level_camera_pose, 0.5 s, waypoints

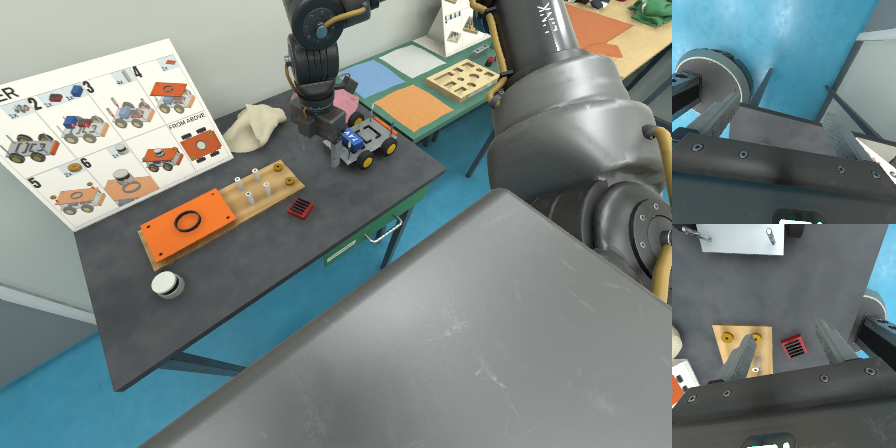R -36 422 464, 1 100 0, 79 0 -61, 78. L -558 363 21, 0 100 0, -65 0 76, 110. Base. Head -36 58. Camera 1325, 0 84 54, 100 0 0
R491606366501600500579500439078 L360591255500600500435500576110 B500500500 E500500

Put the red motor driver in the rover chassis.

R477618348500600500588500452075
